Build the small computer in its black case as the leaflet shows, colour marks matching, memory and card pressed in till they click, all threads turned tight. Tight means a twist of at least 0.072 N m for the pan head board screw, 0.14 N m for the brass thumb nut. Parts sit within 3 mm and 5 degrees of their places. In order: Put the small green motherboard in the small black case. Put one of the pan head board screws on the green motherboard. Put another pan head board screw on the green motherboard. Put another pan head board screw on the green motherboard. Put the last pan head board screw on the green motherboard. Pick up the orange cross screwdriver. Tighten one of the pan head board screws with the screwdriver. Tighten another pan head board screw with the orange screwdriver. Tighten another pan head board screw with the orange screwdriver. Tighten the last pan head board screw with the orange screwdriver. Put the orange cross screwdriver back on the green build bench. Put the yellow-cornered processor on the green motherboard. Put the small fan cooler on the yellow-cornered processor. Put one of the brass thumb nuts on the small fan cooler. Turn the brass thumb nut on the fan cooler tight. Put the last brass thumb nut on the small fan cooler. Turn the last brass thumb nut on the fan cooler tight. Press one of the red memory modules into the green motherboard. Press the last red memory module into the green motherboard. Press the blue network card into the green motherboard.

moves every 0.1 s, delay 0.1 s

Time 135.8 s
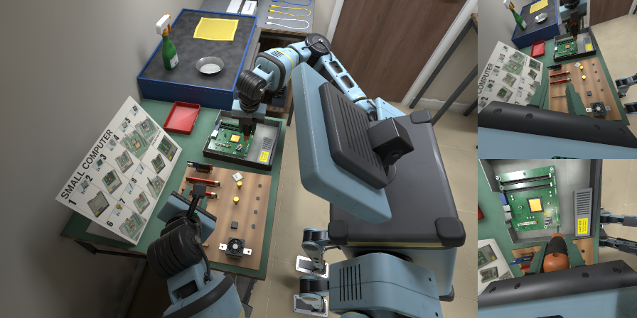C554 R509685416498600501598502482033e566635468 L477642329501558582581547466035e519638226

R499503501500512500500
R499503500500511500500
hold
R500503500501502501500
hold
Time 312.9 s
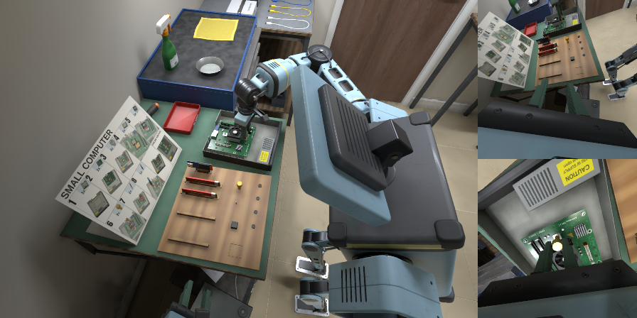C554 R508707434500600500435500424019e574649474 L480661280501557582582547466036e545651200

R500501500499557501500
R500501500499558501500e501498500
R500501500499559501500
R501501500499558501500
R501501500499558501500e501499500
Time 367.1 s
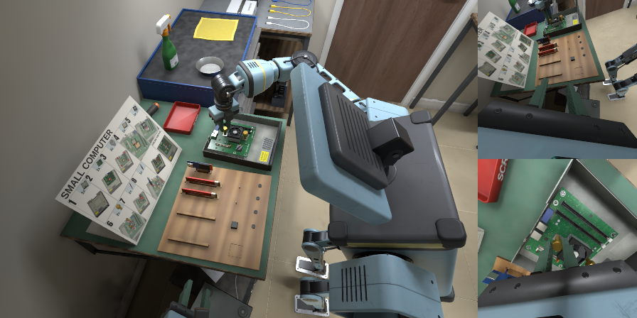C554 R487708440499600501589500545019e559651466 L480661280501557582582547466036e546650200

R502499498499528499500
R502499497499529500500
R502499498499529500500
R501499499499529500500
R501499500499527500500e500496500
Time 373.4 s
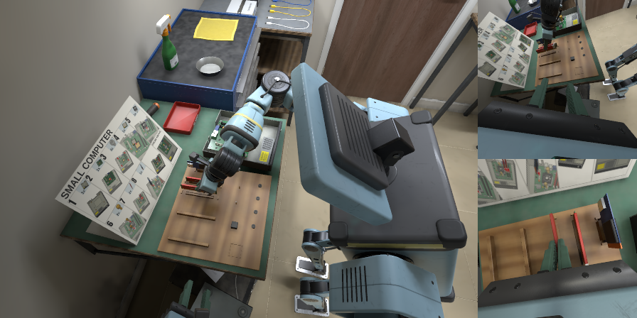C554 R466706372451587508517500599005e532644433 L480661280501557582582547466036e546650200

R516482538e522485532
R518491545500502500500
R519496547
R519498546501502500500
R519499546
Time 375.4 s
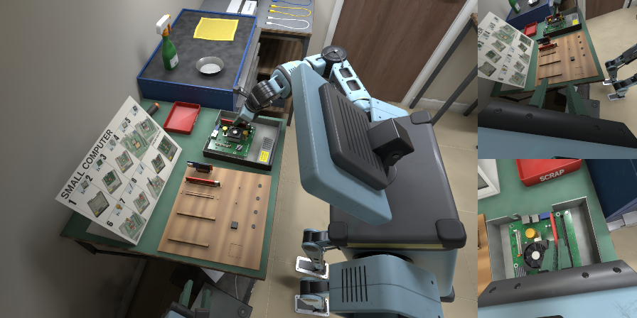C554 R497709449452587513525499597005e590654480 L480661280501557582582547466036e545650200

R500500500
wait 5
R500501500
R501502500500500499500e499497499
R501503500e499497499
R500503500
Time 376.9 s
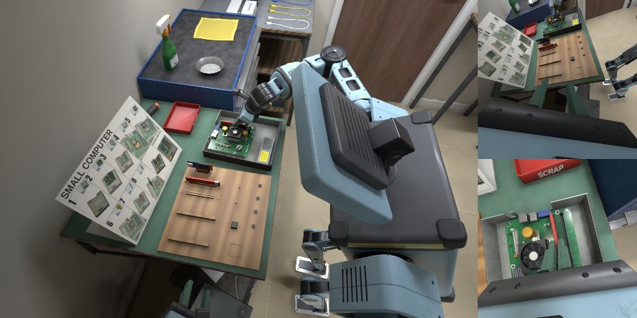C554 R497711449452587513525499597005e590654480 L480661280501557582582547466036e546650200

R500506500
R500506500
R500506500
hold
hold
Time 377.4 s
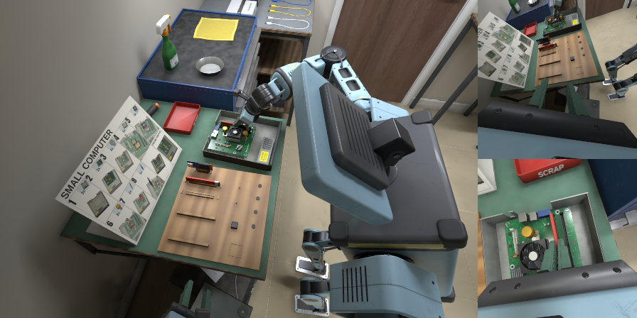C554 R497712449452587513525499597005e590654480 L480661280501557582582547466036e546650200

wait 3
R501506500
R501508501499500498500
R501511501
R502513501
R502515501500500497500
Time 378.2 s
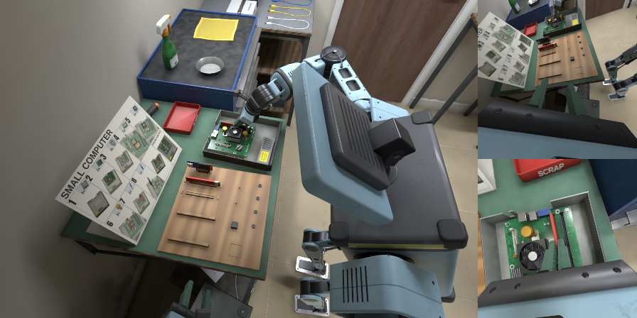C554 R497712449452587513525499597005e590654480 L480661280501557582582547467036e546650200

R502517501499500496500
R502519502
R503522502
R503524502499500495500
R503525502
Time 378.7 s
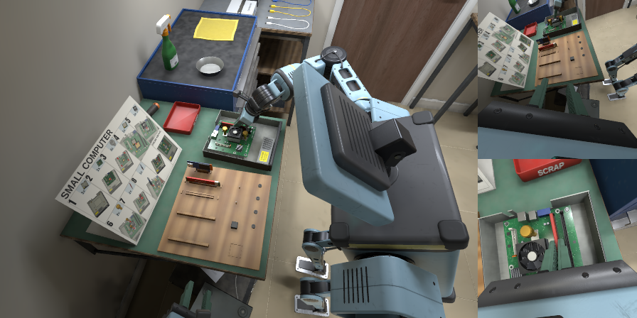C554 R497713449451586513525500597005e590655480 L480661280501557582582547467036e546650200

R504525502499501494500
R499502502500500500500
hold
hold
hold
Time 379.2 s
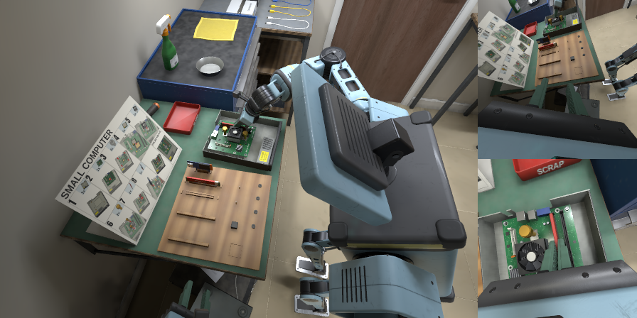C554 R497714449452587512525500597005e590655480 L480661280501557582582547466036e545650200

hold
hold
R498499501
R498497501
hold
hold
R500500500
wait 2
L500501500
R500500500500500500510
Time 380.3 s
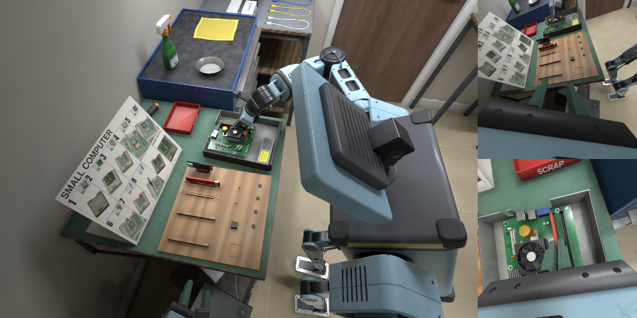C554 R497714449452587513525500597005e590655480 L480661280501557582582547466036e546650200

R500500500500500500508
hold
hold
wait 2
R499492501
R498482500
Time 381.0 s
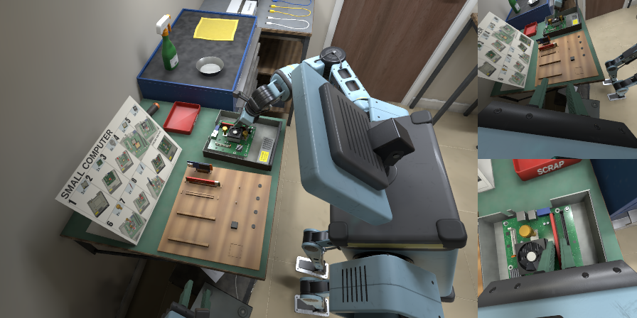C554 R497713449452587513525500597013e590655480 L480661280501557582582547466036e546650200

R496472495500500501500
R494469487
R488477473500499500500
R481489459500498500503e464486489
R478498452500498500500e456487484
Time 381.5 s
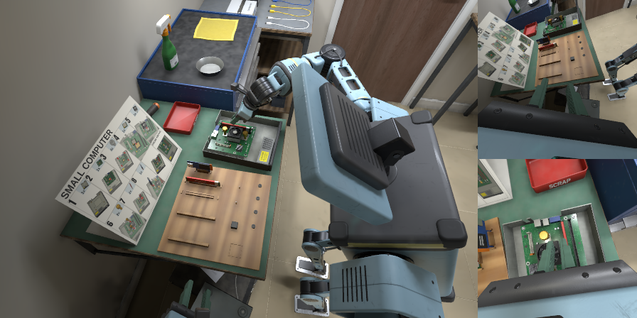C554 R493700440451586512524500597013e581649477 L480661280501557582582547466036e546650200

R477501450500498500500e454488480
R478503451500498500500
R479502451500498500500
R479502451500498500500
R478503451499498500503e460495469
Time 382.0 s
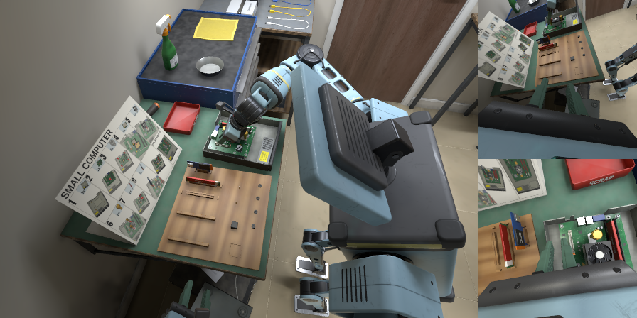C554 R481701413451586511520499598016e557645463 L480661280501557582582547466036e545650200

R478503451499498500500e462495466
R478503452500498500500e464498464
R479507454500498501500e468503465
R482512459e473506468
R489517474500499500500e482508477
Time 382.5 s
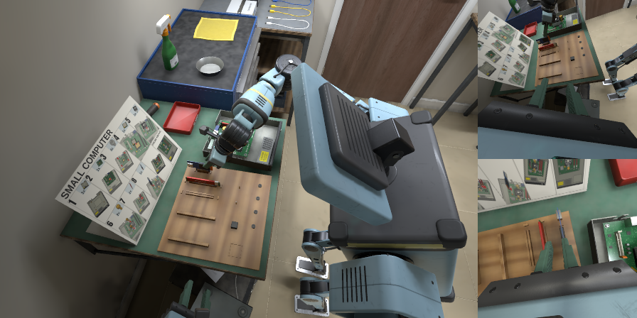C554 R470704387450586509517500599019e538645444 L480661280501557582582547466036e545650200

R495519489
R499514498
hold
hold
hold
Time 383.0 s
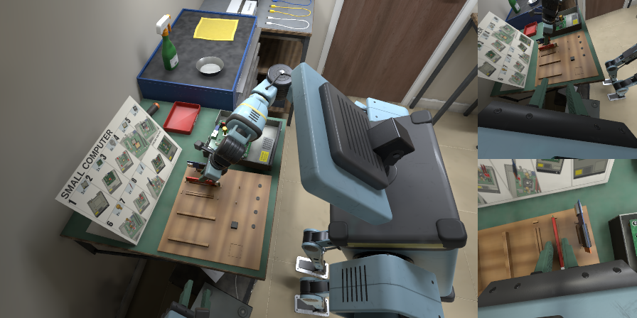C554 R468710382450586509516500599019e536648441 L480661280501557582582547466036e546650200

hold
hold
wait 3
R499503500500500500497
R498507500500501500500
R498511500
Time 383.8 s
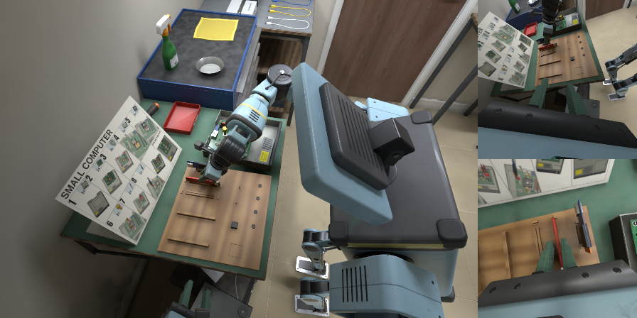C554 R467711382450586509517500599016e536649441 L480661280501557582582547466036e546650200

R499512500
R500510500
R500507500
R500505500
R500504500
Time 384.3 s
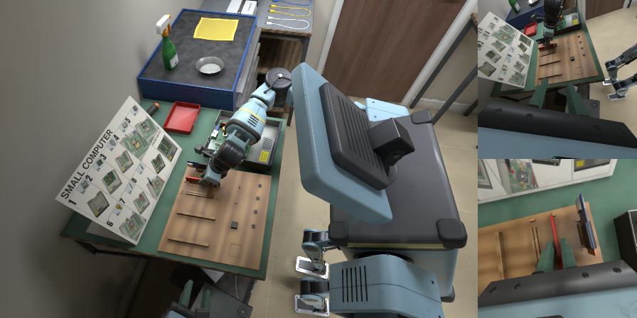C554 R467716383450586509517500598016e535651441 L480661280501557582582547466036e546650200

hold
hold
R500500500500500500484
hold
hold
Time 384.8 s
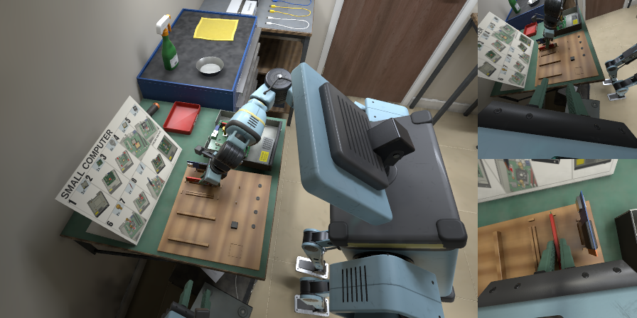C554 R467717382450586509517500599005e535652441 L480661280501557582582547466036e546650200

hold
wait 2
R501489500
R501477501
R502466505e506481505
R505463512e511478511 Le500501500
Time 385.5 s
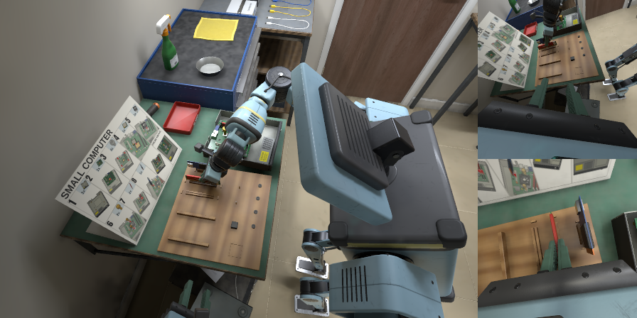C554 R467710383450586509517500599005e536647442 L480661280501557582582547466036e546650200

R511469526500501500500e520484523
R517482539e527493532
R520492546500502500500e532498536
R521496547e535500535
R521498548500501500500e537504533
